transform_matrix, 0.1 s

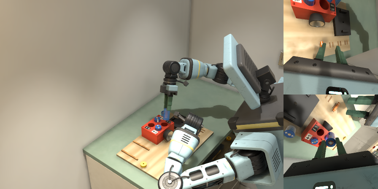R 558 58 1068, -15 43 -89, -73 55 39, 32. L 417 99 994, 35 -51 -79, -43 -84 34, 32. Base. Camera -110 1240 2031, 48 -69 -54, -83 -56 -3
right matrix: -0.661 -0.735 -0.151 0.558 -0.713 0.553 0.431 0.058 -0.233 0.393 -0.890 1.068; gripper: 0.032
left matrix: 0.832 -0.428 0.352 0.417 -0.216 -0.835 -0.505 0.099 0.510 0.345 -0.788 0.994; gripper: 0.032
base: 0.000 0.000 0.000

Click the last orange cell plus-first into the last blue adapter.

right matrix: -0.705 -0.707 -0.059 0.563 -0.699 0.679 0.223 0.064 -0.117 0.198 -0.973 1.059; gripper: 0.000
left matrix: 0.894 -0.281 0.349 0.412 -0.181 -0.939 -0.291 0.097 0.410 0.197 -0.891 0.970
